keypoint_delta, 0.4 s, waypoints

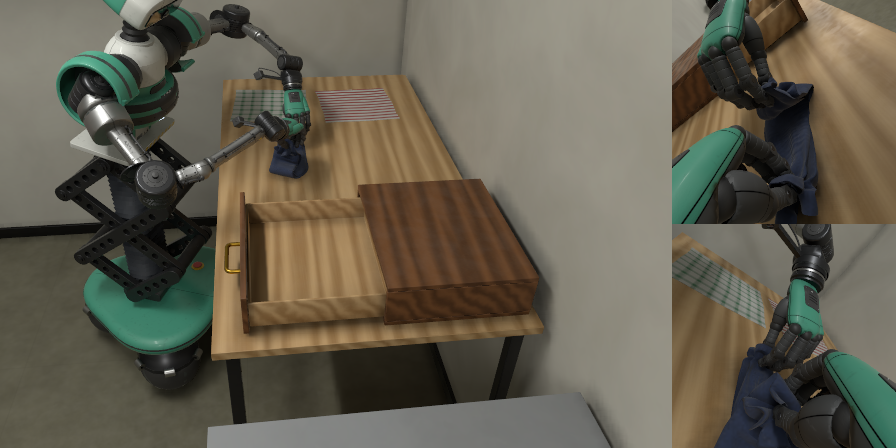R -125 897 1601, 8 95 31, 28 -32 91, 0, tips 17 52 121, 21 67 124, 4 63 125, -12 62 121, -28 63 109. L -119 926 1734, 0 100 -5, -21 4 98, 0, tips 15 -48 124, 21 -63 125, 4 -62 125, -13 -57 122, -27 -59 109. Base. Camera 967, 1 59 81, 100 -2 0

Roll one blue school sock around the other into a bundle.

R509530513497503493502487528t498476503i500498501m500502501r500504500l500504500 L500500500501500496499500504t502479490i500511497m500507498r500500500l500500500 B500500500
